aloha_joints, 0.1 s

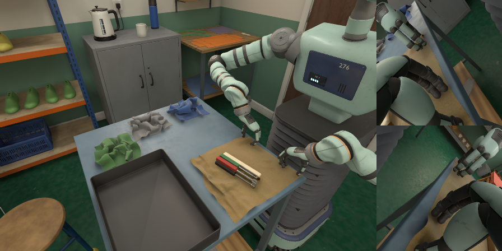R joints 48 57 -54 126 95 -67 -5, 353 -90 12, 0 1 -100, -2 100 1, 40, tips 12 6 104, 18 58 105, 4 57 105. L joints 27 41 -30 130 91 -94 6, 342 92 12, 0 -2 -100, -12 99 -2, 37, tips 12 -7 104, 18 -57 105, 3 -57 105. Torso joints 200. Base. Camera 904 330 576, -42 -68 -60, -85 53 -1
[0.478, 0.717, -0.532, 2.272, 1.592, -1.635, 0.105, 0.46, 0.012, -0.007, 0.104, 0.018, -0.057, 0.105, 0.003, -0.057, 0.105, 0.840, 1.002, -0.938, 2.198, 1.663, -1.174, -0.085, 0.49, 0.012, 0.006, 0.104, 0.018, 0.058, 0.105, 0.004, 0.057, 0.105, 0.200, 0.000, 0.000, 0.000]

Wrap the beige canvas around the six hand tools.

[0.476, 0.705, -0.537, 2.263, 1.581, -1.629, 0.096, 0.26, 0.013, -0.009, 0.104, 0.018, -0.052, 0.105, 0.003, -0.052, 0.105, 0.838, 0.991, -0.943, 2.193, 1.650, -1.171, -0.083, 0.41, 0.013, 0.008, 0.104, 0.018, 0.053, 0.105, 0.004, 0.052, 0.105, 0.199, 0.000, 0.000, 0.000]
